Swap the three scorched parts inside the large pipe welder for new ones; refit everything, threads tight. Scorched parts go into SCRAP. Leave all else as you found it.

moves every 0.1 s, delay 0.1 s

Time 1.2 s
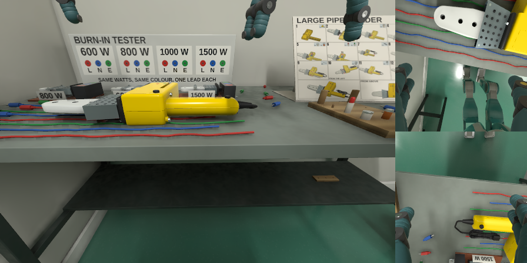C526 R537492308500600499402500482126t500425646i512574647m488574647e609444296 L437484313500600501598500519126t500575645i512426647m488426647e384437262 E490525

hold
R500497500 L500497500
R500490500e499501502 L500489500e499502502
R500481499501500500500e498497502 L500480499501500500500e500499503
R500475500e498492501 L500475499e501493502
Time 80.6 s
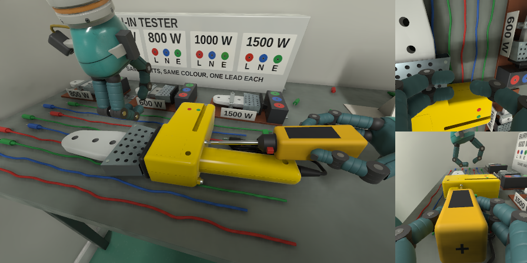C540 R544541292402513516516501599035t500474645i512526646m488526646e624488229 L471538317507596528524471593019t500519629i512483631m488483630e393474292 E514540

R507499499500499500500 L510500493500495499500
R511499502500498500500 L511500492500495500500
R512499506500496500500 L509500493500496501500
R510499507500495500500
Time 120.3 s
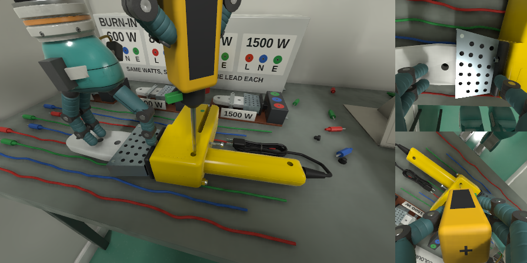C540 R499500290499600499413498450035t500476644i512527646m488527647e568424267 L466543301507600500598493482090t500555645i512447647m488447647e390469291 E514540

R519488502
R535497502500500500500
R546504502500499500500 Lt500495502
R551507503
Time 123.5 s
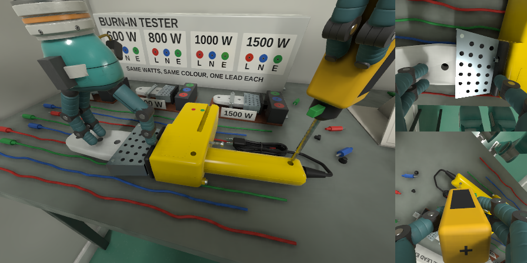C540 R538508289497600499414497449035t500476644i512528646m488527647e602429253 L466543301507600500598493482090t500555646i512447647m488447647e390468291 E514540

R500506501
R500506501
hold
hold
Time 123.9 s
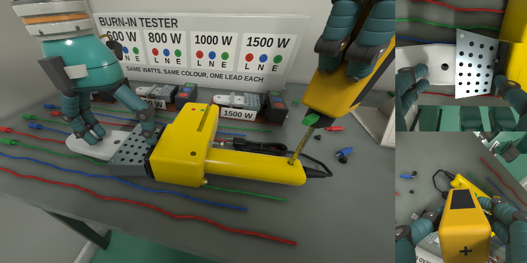C540 R538510288497600499414497449035t500476644i512528646m488527647e602430253 L466543301507600500598493482090t500555645i512447647m488447647e390468291 E514540

R501502502
Lt500496502
R501503501
hold
hold
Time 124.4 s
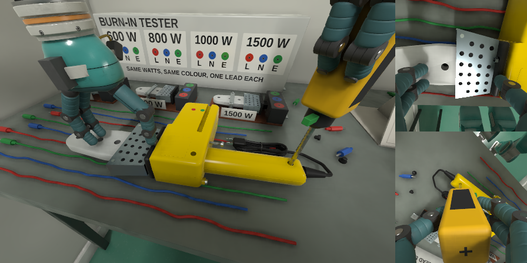C540 R538510289496600499414497449035t500476644i512528646m488527647e602430254 L466543301507600501598493482091t500555645i512447647m488447647e390468291 E514540

R501504501
R501506501
R501508501
R501509501
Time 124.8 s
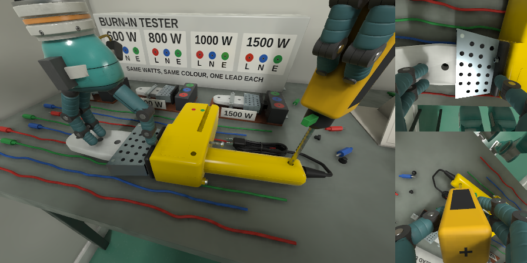C540 R538510289496600500414497449035t500476644i512528646m488527647e602430254 L466543301507600501598493482091t500555645i512447647m488447647e390468291 E514540

R501510500499500500500
R501512500
hold
hold
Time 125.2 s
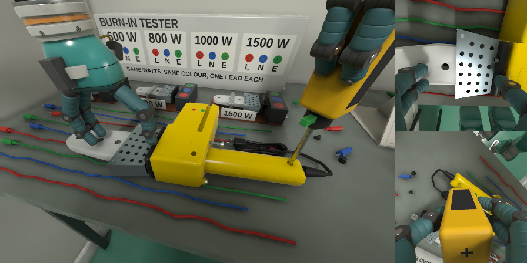C540 R538511289496600500413496450035t500476643i512528646m488528647e602431254 L466543301507600501598493482091t500555645i512447647m488447647e390469291 E514540

R502511501
Lt500495503
R502511501
hold
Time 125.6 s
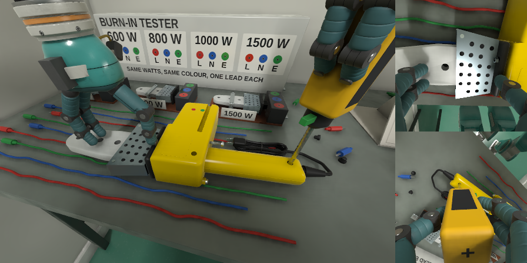C540 R538510289496600500413496450035t500476643i512528646m488528647e602431254 L466543301508600500598493482091t500555646i512447647m488447647e390468291 E514540

R502511501 Lt500495502
hold
R502511501 Lt500495501
hold
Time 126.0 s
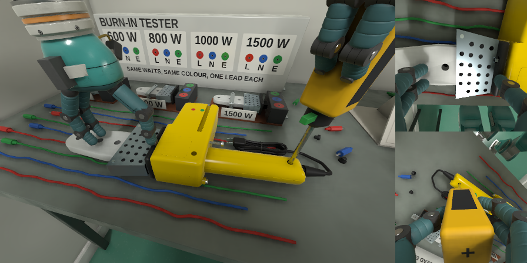C540 R538510289496600500413496451035t500476643i512528646m488528647e602431254 L466543301508600500598492482091t500555646i512447647m488447647e390468291 E514540

R501511501
R501511501
hold
R502511501
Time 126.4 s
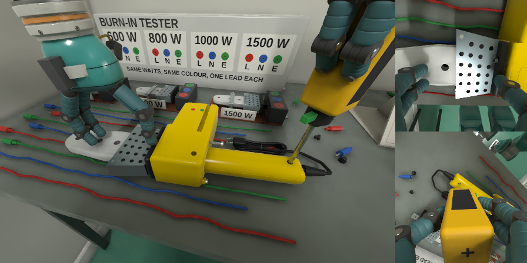C540 R538510289496600500413496451035t500476643i512528646m488528647e602430254 L466543301508600500598493482090t500555646i512447647m488447647e390468291 E514540

hold
R501511501
R501511501
R501511501
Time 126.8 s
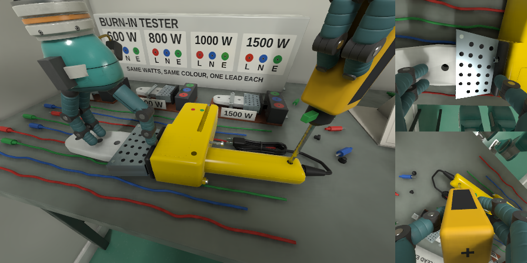C540 R538509289496600500413496451035t500476643i512528646m488528647e602430254 L466543301508600500598493482090t500555646i512447647m488447647e390468291 E514540

hold
R501511501 Lt500495501
hold
R501511501
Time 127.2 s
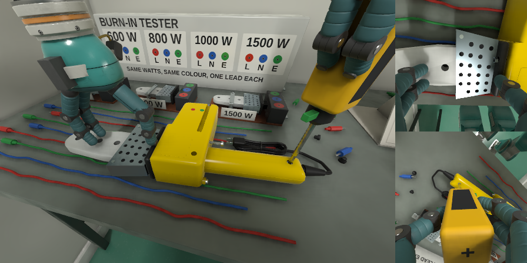C540 R538509289496600500413496451035t500476643i512528646m488528647e602430254 L466543301507600500598493482090t500555645i512447647m488447647e390469291 E514540

hold
R501511501
Lt500495502
R501511501
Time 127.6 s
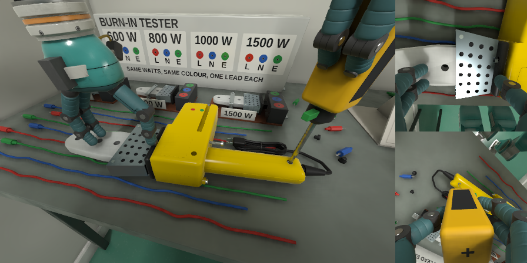C540 R538509289496600500413496451035t500476643i512528646m488528647e602430254 L466543301507600500598493482091t500555645i512447647m488447647e390469291 E514540

hold
hold
hold
hold
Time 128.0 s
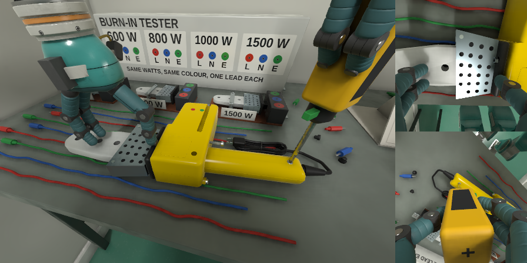C540 R537509289496600500413496450035t500476643i512528646m488528647e602430254 L466543301507600500598493482091t500555645i512447647m488447647e390468291 E514540

R502513500
hold
Lt500494503
hold
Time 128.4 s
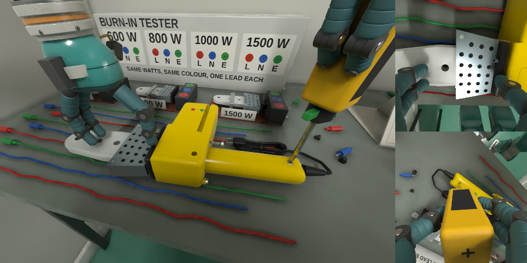C540 R538509289496600500414497450035t500476643i512528646m488528647e602430254 L466543301507600500598493482091t500555645i512447647m488447647e390468291 E514540

hold
R502514500 Lt500494502
hold
hold
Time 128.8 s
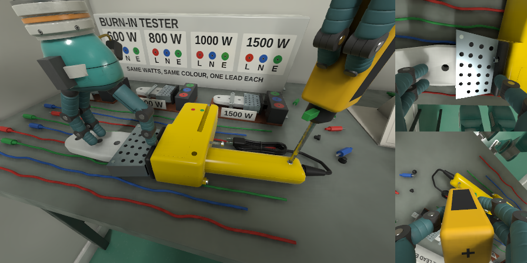C540 R538509289496600500414497450035t500476643i512528646m488528647e602430254 L466542301508600500598493482091t500555646i512447647m488447647e390468291 E514540

hold
Lt500494501
hold
hold
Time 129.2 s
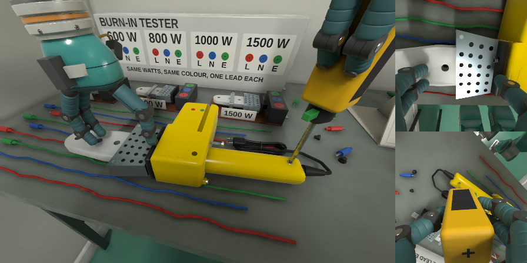C540 R538509289496600500414497450035t500476643i512528646m488528647e602430254 L466542301508600500598492482091t500555646i512447647m488447647e390468291 E514540

R502514500
hold
hold
hold
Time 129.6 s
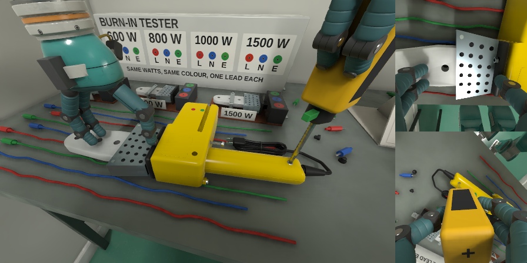C540 R538509289496600500414497449035t500476643i512528646m488528647e602430254 L466542301508600500598492482091t500555645i512447647m488447647e390468291 E514540

Lt500493502
hold
hold
hold
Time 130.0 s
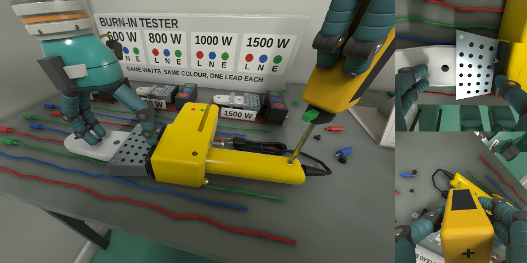C540 R538509289496600500414497449035t500476643i512528646m488528647e602430254 L466542301508600500598492482091t500555645i512447647m488447647e390468291 E514540

R502514500
Lt500492502
hold
hold
